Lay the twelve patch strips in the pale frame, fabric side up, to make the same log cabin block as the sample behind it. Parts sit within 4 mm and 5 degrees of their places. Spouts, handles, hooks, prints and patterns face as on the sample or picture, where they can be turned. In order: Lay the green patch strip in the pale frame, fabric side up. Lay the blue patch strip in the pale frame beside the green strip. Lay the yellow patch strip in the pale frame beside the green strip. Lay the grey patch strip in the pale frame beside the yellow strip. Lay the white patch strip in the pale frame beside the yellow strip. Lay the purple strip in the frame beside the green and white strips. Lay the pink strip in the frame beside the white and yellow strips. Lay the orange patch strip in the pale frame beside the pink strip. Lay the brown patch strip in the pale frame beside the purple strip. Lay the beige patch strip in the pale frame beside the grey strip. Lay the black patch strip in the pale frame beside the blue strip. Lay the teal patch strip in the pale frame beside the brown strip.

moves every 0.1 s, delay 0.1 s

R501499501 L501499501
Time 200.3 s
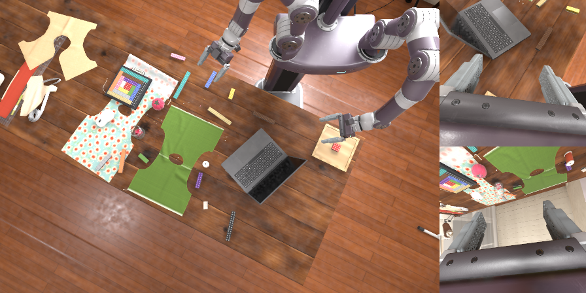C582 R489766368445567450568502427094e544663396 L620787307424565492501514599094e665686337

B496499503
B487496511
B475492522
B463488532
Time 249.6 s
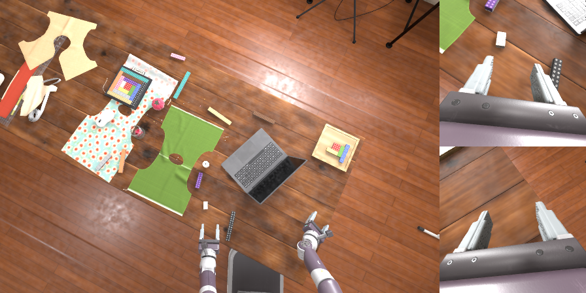C582 R627824205556569545563500422072e605728140 L491826198503562579600500497062e501725134

B503541464
B503538467
B502535470
B502531473
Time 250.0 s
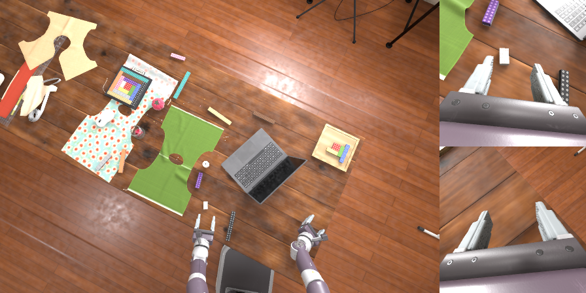C582 R622824201561569538553500415072e591728138 L486826210512562578599500485062e487725146

B501527476
B501523480
B501519484
B501514488
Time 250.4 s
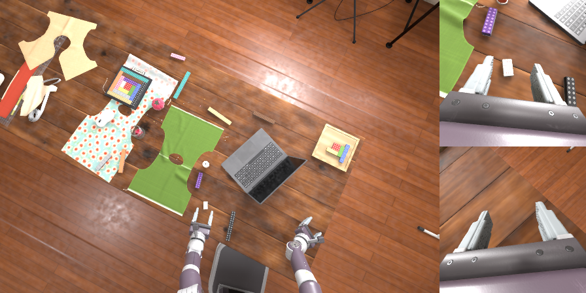C582 R619824198564569534548500412072e584728138 L484826216517562577598500479062e481725152

B501510491
B500506495
B500503498
B499504499
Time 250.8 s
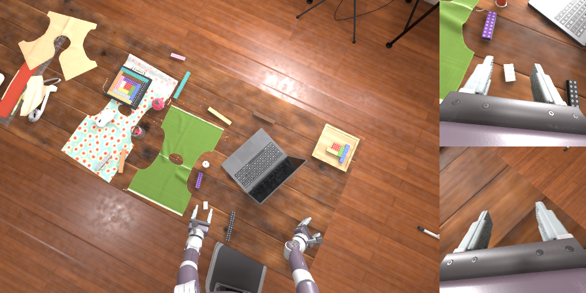C582 R619824197564569533546500411072e582728138 L484826218518562577597500477062e479725154

B498508497
B497514495
B496519493
B495525492
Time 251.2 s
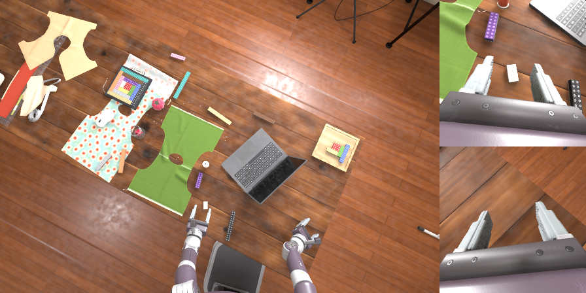C582 R615824196565569533545500411072e577728138 L480826219519562576597500476062e475725155

B494530490
B493535488
B492539487
B491543486
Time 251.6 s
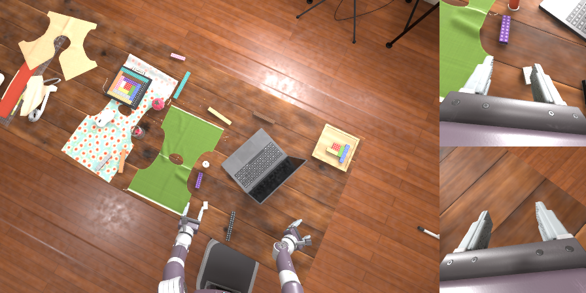C582 R604824195566569530542500409072e564728137 L470826221522562576596500472062e462725158

B491548484
B490552482
B489556481
B489559480
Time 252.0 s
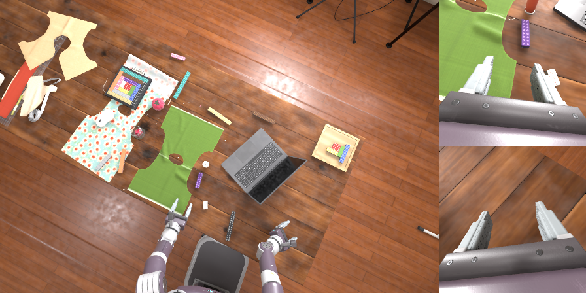C582 R587824193567569527537500407072e544728137 L454826226526562574595500467062e443725164

B488563479
B487564478
B487567477
B487569477
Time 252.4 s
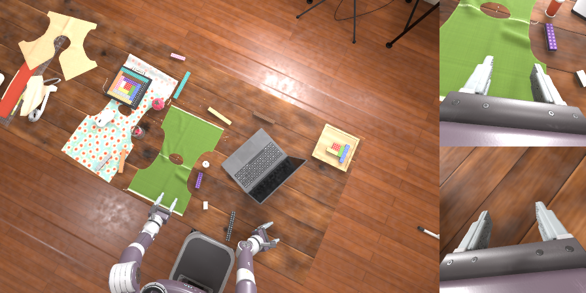C582 R565824191569569522531500405072e519728139 L436826234531562573592500461062e420725172

B487571476
B487571476
B486573475
B486572476
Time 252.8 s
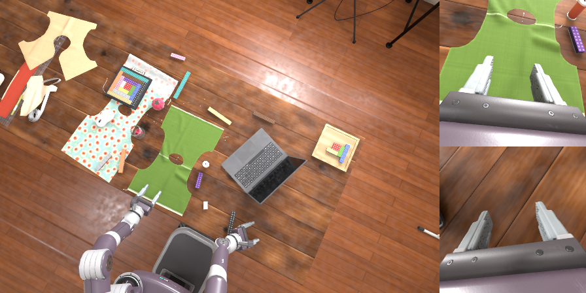C582 R544824191570569518525500403072e498728142 L418826242535562570589500455062e402725180

B486572476
B486573475
B487571475
B487570476
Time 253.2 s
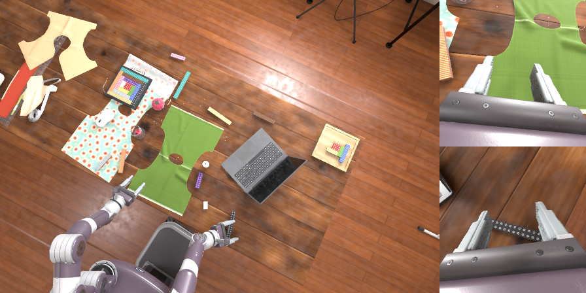C582 R517824193572569512516500401072e464728149 L395826255541562567585500448062e371725196

B487568477
B487567478
B488564479
B488561479
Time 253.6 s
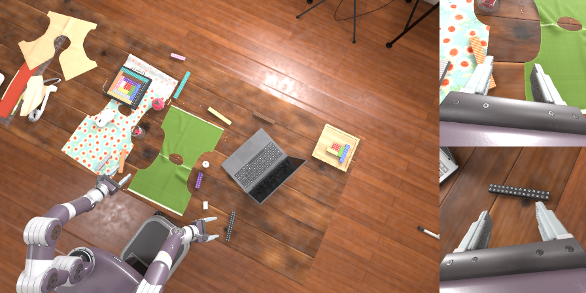C582 R495824197572569507510500400072e439728156 L377826267546562564582500442062e349725209

B489558480
B489554482
B490551483
B491546484
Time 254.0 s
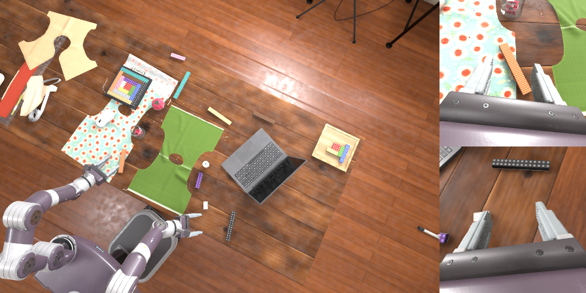C582 R479824201572569503505500400072e423728161 L365826276549562562579500438062e336725219

B492543485
B492538487
B493533489
B494528491
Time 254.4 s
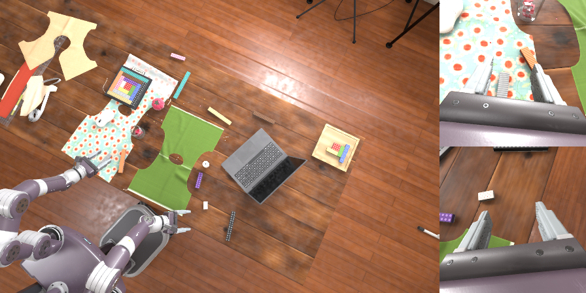C582 R464824205573569500500500400072e405728169 L354827285552562559576500435062e321725231

B495524492
B497518494
B498512496
B498507498
